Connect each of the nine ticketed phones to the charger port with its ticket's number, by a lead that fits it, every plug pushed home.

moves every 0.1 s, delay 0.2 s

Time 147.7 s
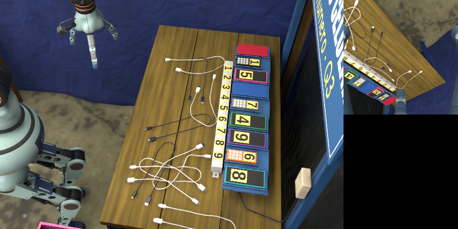C552 R433702481501600500486500599142t500418647i571541647m429541647e347643474

hold
B504501500
B514502500
B528503500
B541505500
B551507500
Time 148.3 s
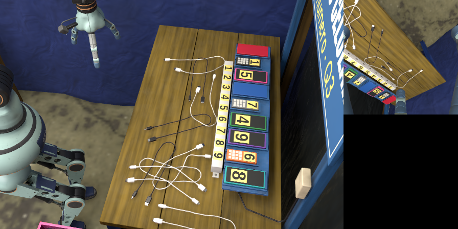C552 R438702482501600500486500599142t500418647i571541647m429541647e352643475

B558508499
B561508499
B560507500
B555507500
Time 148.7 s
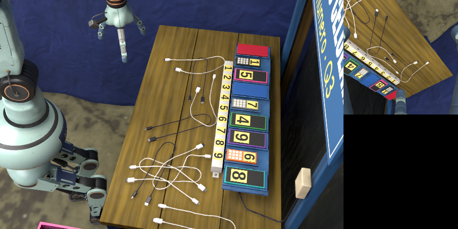C552 R463702489501600500486500599142t500418647i571541647m429541647e376643482

B548506500
B538505500
B525503500
B511501500
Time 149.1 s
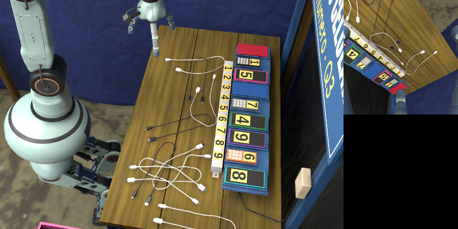C552 R484702495501600500486500599142t500418647i571541647m429541647e397643487

hold
hold
hold
hold
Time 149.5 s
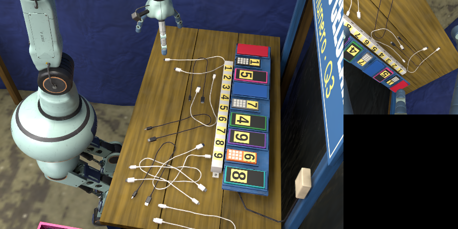C552 R486702495501600500486500599142t500418647i571541647m429541647e400643488

hold
hold
hold
R503492501501500496500t500509500i492495500m508495500
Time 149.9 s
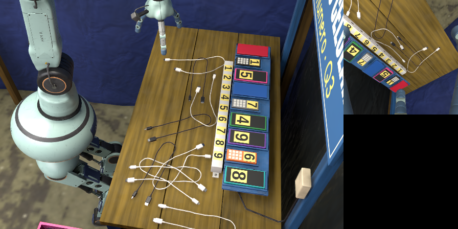C552 R486702495501600500486500599142t500418647i571541647m429541647e400643488

R507488503502501493500t500512500i490494500m510494500
R514501506504502491500t500511500i490495500m510495500
R522520509506504491500t500508499i491495499m509495499
R527535510508507490500t500506500i491495500m509495500
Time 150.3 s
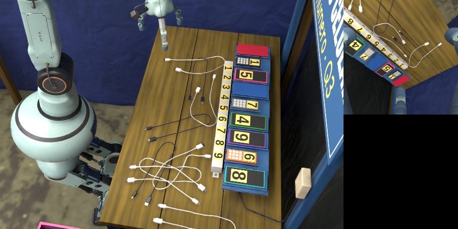C552 R491702497511599504488497599123t500430647i560535647m440535647e398643488

R528541510509509487500t500505500i491494500m509494500
R526543510510511485500t500506500i490494500m510494500
R525543510510513485500t500507500i490494500m510494500
R524541510510514485500t500508500i490495500m510495500
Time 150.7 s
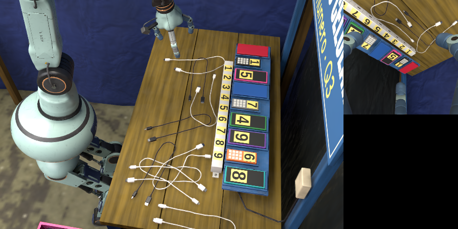C552 R504719502531594514501485599100t500438647i549528647m451528647e400643488

R524541510509514485500t500508500i490494500m510494500
R523540510508514486500t500508500i490494500m510494500
R523539510507514486500t500508500i490494500m510494500
R523539510506514486500t500508500i489494500m511494500
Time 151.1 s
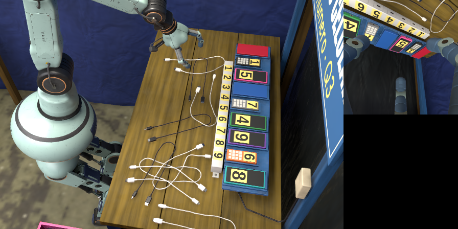C552 R514734505550585517514473595079t500447647i539522647m461522647e404644488

R522538511505513487500t500511500i489494500m511494500
R523539511504513488500t500512500i489494500m511494500
R524541511502513487500t500512500i490494500m510494500
R525543511500513487500t500512500i495497500m505497500
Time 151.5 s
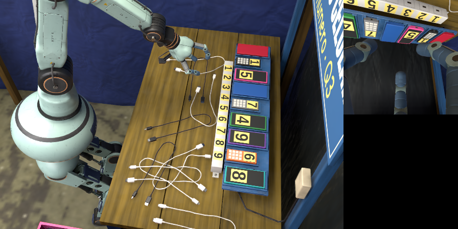C552 R525750509568572511526461588052t500459647i526515647m474515647e419647491

R525544512499512487500t500513500i496498500m504498500
R527543512497511487500t500504500i497498499m503499499
R526541511496510487500t500507497i488493495m512493495
R524536508497509488500t500505500i500500499m500499500
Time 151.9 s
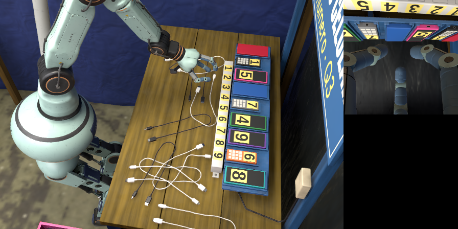C552 R538770514582556494535457583032t500472647i519511647m481511647e442659500

R522530506498507490500t500508498i493496497m507496497
R519523503498505493500t500513495i488493493m512493493
R515516501499503495500t500500501i504502502m496503502
R508508500
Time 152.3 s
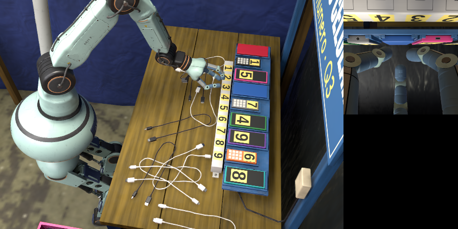C552 R547781516588546485537456581014t500481644i511507643m489507643e458674509

Rm489506505
Rt500497501
Rm498501500
hold
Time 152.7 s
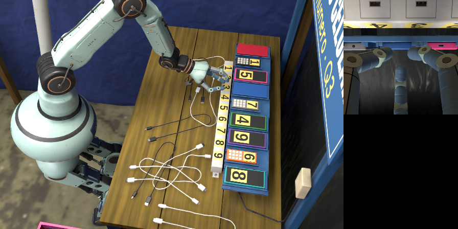C552 R549783515588544484537455581028t500478647i519511646m481511647e461677510

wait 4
R505501498t500505500i496498500m504498500
R510502496
R512503496t500505500i496497500m504498500
R513503496t500504500i496498500m504497500
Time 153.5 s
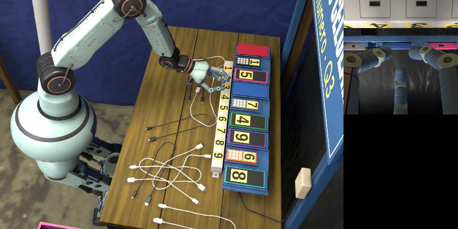C552 R551784515588544484537455581023t500481647i517510647m483510647e462678510

R511503496500501500500t500507497i491495496m509495496
R509502496t500502500i498499500m503498500
R507501497t500507497i491495495m509495495
R505501499t500497501i502501501m498501501
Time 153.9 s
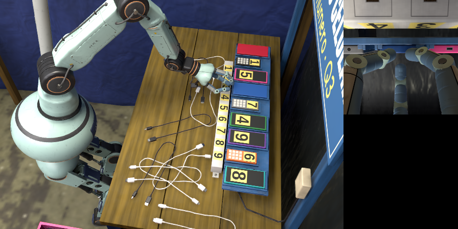C552 R555785513588544483538455581010t500486645i511506645m488507645e464680509

R505501499t500498501i503502501m497502501
R505501499i505503503m495503503
R506501499
R507501499t500499500i500500501m502499499
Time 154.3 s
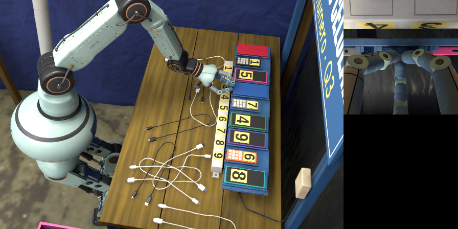C552 R557785512588544483538455581010t500487645i511506645m488507646e464681508

R508501499t500503499i496497498m507496497
Rt500505498i493496496m509495495
R508501498t500507498i491495496m509495495
Rt500505498i494497497
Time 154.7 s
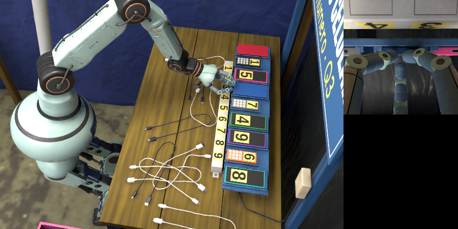C552 R558785512588544483538455581003t500488644i507504643m492504644e465681508

Rt500495504i507505504m494504504
Rt500493505i507505504
Rt500493505
R507499500t500493504i506504503m497502501
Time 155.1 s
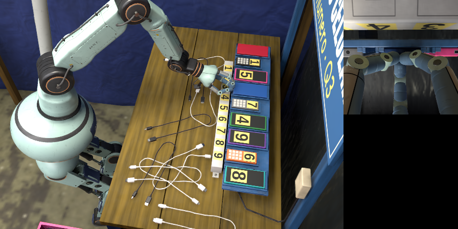C552 R557785512588544483539455581006t500488645i509505644m490505645e465681508

R505499500t500493504
R505498499i505504503
R506497499t500493503
R506494498i504503502
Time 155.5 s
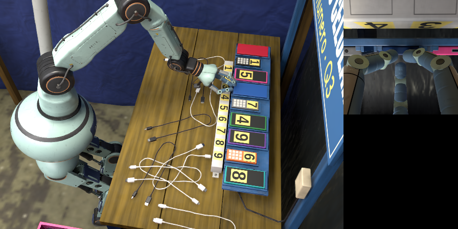C552 R557785513588544483538455581012t500486646i512507646m487507646e464680508

R506492498
R506494498
Rt500499500i499500500
Rt500500501i498499499
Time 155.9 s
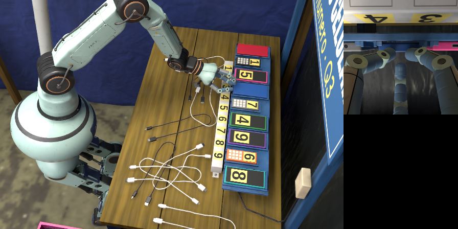C552 R558782512588544483538455581018t500482648i515509648m487507646e463679508

Rt500503499i498498499
R500500500t500503499
Rt500503498
R498503501
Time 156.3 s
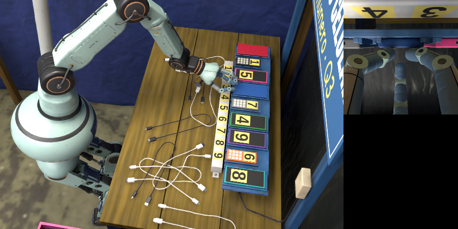C552 R559782512588544483538455581015t500484648i514508647m487507646e463679508

R495506501
R496508501
R498509500
R502505500
R504503499
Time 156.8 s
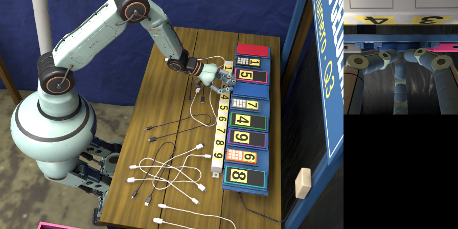C552 R557784512588544483538455581012t500486646i512507646m487507646e464681508

R505502499
R506502499t500499501i503500502
Ri504500502
hold
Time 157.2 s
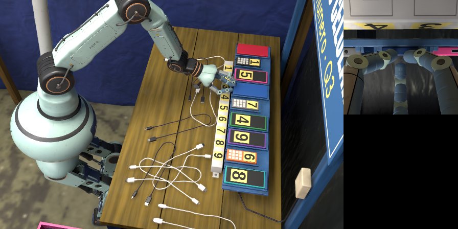C552 R557785512588544483538455581012t500485646i510507645m487507646e465681508

Ri505500503
Ri506500503
hold
R502501499i507501503
R498501499t500498501i508501503
R497502500
Rt500499500i504500502
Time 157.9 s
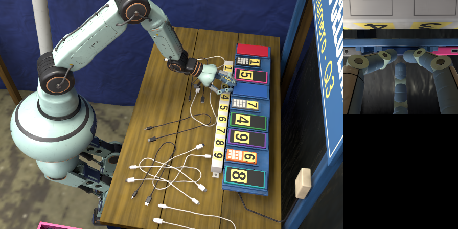C552 R557785512588544483538455581014t500485647i513507647m487507646e464681508

R500501500t500501499i498500499
R502501500i496500498
R503500499
R503500499i498500499
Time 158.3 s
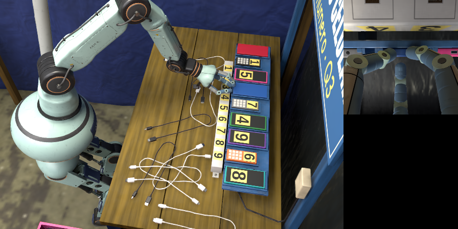C552 R557786512588544483538455581015t500485646i514508647m487507646e465681509

hold
Ri498500500
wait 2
R502499499i498500500
R502498499
R502497499i497501500
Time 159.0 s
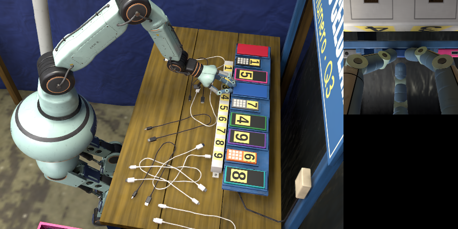C552 R557786512588544483538455581014t500485646i514507647m487507646e465681508

R502496500
R502494500i496501500
R502492499
R503490499
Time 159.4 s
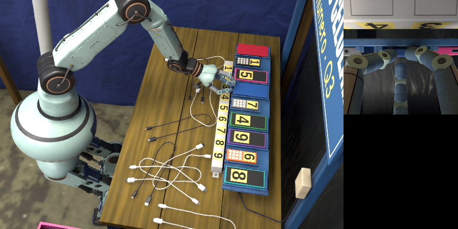C552 R557784513588544484538455581014t500485646i514507647m487507646e464680508

R503490499
R504490499
R504491499i497502499
R504491498
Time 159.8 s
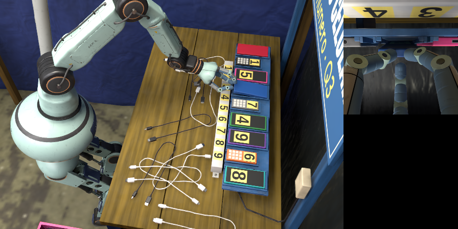C552 R557780512588544484538455581013t500485646i513507647m487507646e462677507

R504492498
R504493499i500501500
R503494499i501500501
R503496499
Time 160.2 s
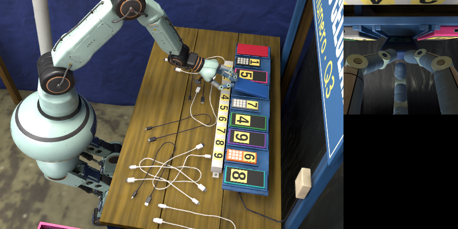C552 R558777512588544483538455581013t500485646i511509646m487507646e460675507

R502497499i502500501
Rt500500501i502500501
Ri502500501
Ri501500501
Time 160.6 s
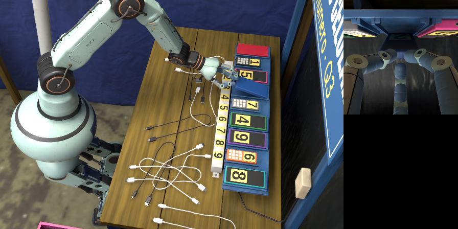C552 R559775512588544483538455581013t500485646i512508646m487507646e460675506

hold
Ri501499501
R502501500t500500499
hold
R502503499i501500500
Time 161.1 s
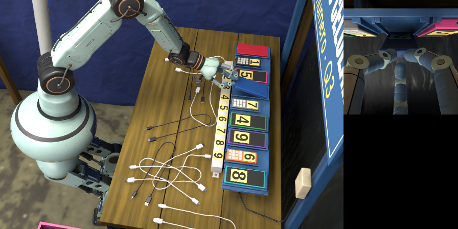C552 R559775512588544483538455581013t500485647i513507647m487507646e460675507

R501504499i501501500
R501506499
R500507500
R500508500t500500501
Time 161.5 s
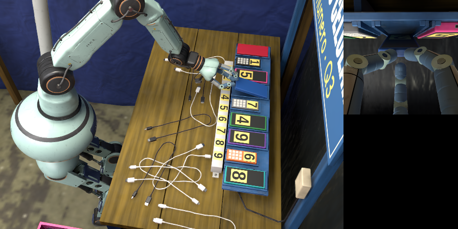C552 R558777512588544483538455581014t500485646i514507646m487507646e461676507

R500510499i499502501
R500510499
R501510500t500499500
R501509500
